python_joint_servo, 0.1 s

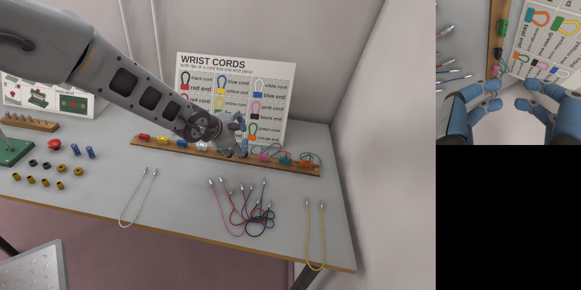R joints -16 20 118 -2 -9 -38, 943 185 152, 74 22 -64, 29 75 60, 32, tips 18 -17 131, 18 31 131, -18 17 130, -18 -17 131. Torso joints 300. Camera 601 -259 622, 38 63 -67, 87 -49 3
arm.servo_j([-0.284, 0.347, 2.064, -0.031, -0.152, -0.655])
arm.gripper.move(0.032)
arm.move_thumb(0.018, -0.017, 0.131)
arm.move_index(0.018, 0.031, 0.131)
arm.move_middle(-0.018, 0.017, 0.130)
arm.move_ring(-0.018, -0.017, 0.131)
torso.move(0.300)

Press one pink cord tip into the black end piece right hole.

arm.servo_j([-0.296, 0.332, 1.996, -0.034, 0.093, -0.852])
arm.gripper.move(0.030)
arm.move_thumb(0.018, -0.018, 0.131)
arm.move_index(0.018, 0.029, 0.130)
arm.move_middle(-0.018, 0.018, 0.130)
